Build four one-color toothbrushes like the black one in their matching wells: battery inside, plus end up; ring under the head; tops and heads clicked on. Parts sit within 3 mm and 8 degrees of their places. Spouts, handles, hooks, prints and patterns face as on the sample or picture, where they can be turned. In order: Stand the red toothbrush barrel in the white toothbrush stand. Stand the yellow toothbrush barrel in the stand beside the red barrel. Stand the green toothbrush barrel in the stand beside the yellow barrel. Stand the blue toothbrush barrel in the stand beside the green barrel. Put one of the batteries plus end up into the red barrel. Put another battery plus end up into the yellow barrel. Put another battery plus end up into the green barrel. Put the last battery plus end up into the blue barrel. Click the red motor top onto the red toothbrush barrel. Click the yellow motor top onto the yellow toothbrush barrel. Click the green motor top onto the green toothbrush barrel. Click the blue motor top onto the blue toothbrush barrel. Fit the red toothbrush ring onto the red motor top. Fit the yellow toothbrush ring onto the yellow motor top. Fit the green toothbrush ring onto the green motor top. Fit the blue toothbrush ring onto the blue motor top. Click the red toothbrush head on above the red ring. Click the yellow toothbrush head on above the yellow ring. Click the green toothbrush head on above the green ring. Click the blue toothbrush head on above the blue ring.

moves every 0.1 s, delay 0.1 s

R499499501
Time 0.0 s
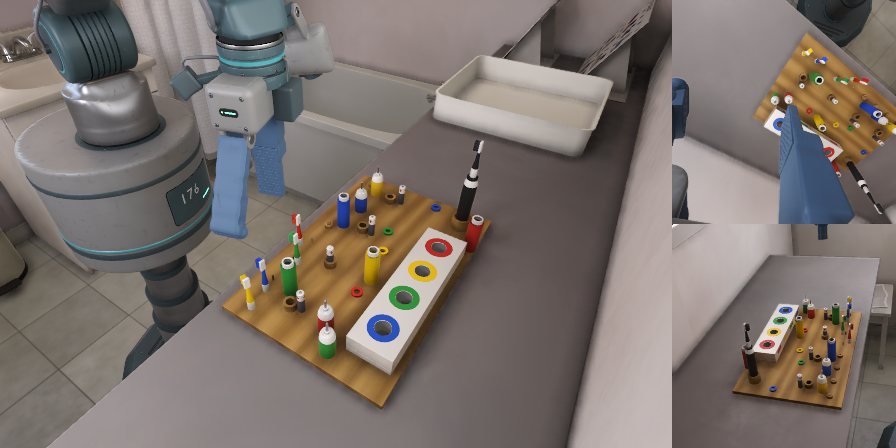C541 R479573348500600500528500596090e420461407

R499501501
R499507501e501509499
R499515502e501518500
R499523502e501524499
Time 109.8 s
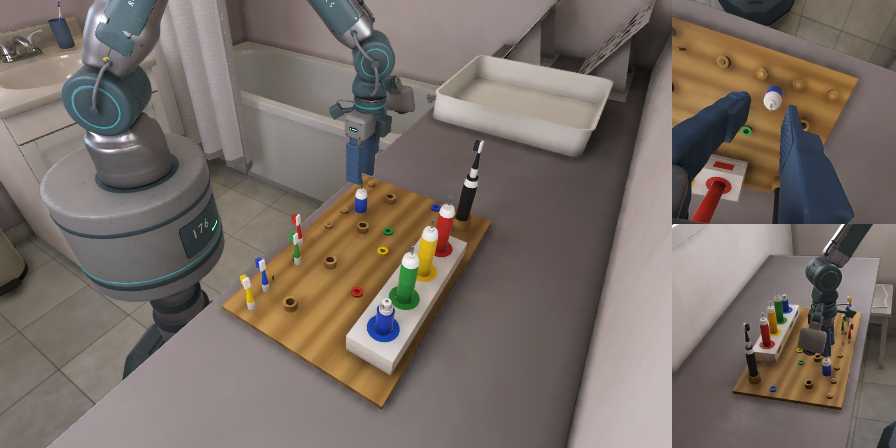C541 R516626440500600500555500583038e448495439

hold
R499499499
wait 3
R499509500
R500518500
R500525500
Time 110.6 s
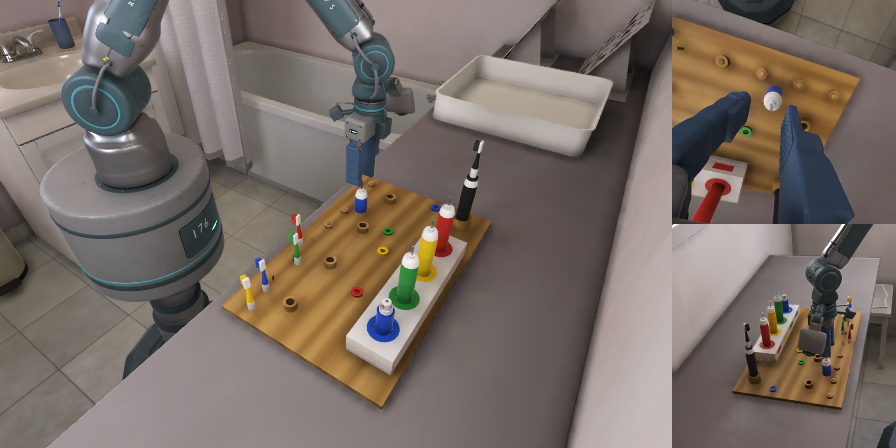C541 R516629440500600500555500583038e448496439

R501523500
R500521500
R499519500500500499500
R499515500
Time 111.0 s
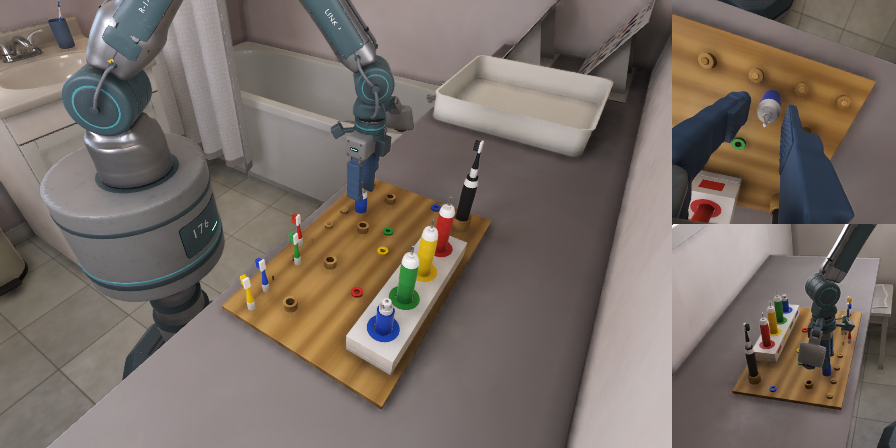C541 R517638440500600500555500583038e455501439

R498511499
R499507498
R497505497500500500462
R498503498
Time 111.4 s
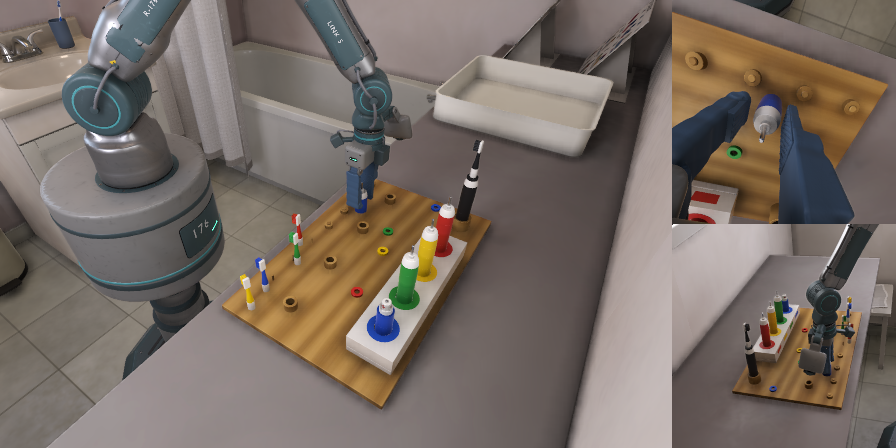C541 R517643440500600500555500583038e458503439

R498501499
hold
hold
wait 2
R499494497
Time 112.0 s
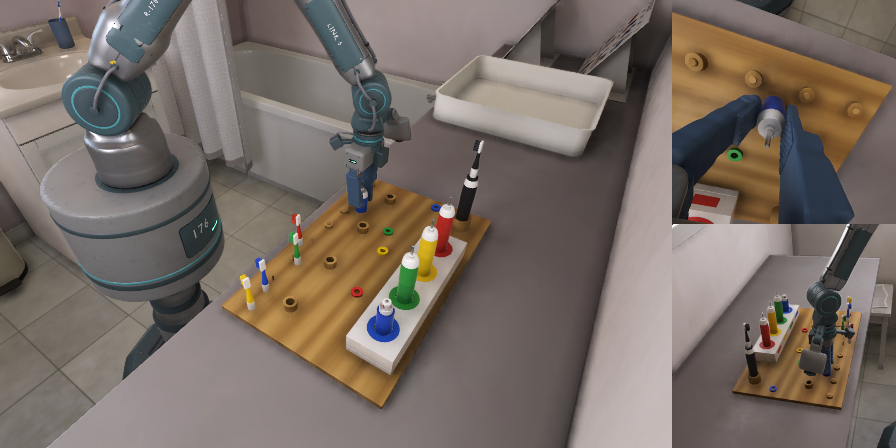C541 R517644440500600500555500583027e458504439

R499487492
R500477481
R500471469501500500500
R501467460
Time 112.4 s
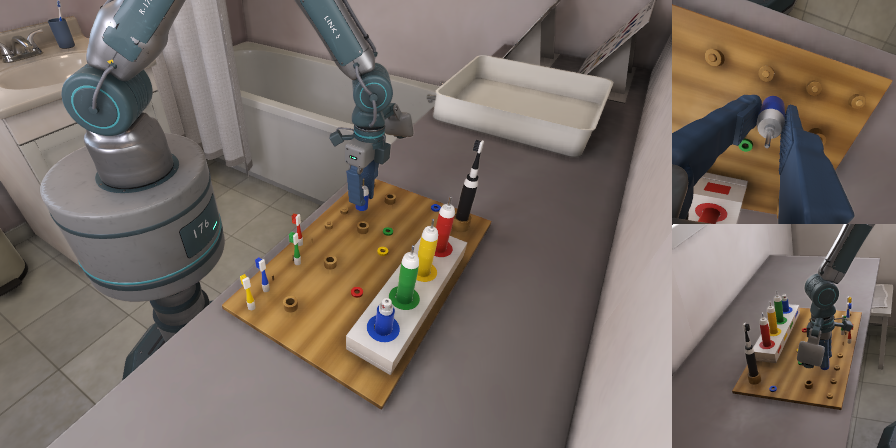C541 R517638435501600500555500583027e456501437

R501467454
R502468452
R502470451
R502471450
